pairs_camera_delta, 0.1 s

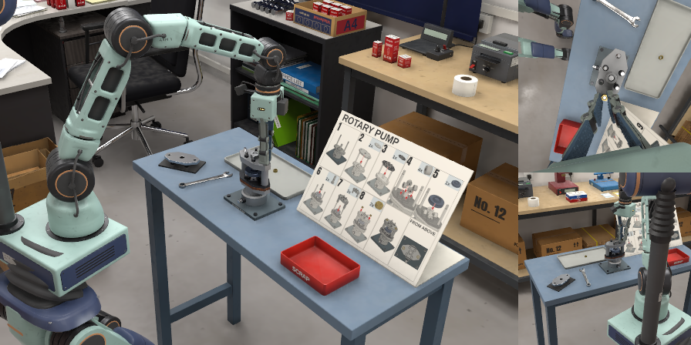R 17 -46 1730, -3 87 49, 32 -46 83, 12. Base. Camera 981, 2 -87 -49

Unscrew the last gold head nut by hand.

position x=+1 y=+0 z=+0 rotation rx=+0.3 ry=-4.5 rz=-3.1 grip=-6 | base forward=+0 left=+0 turn_left=+0.0
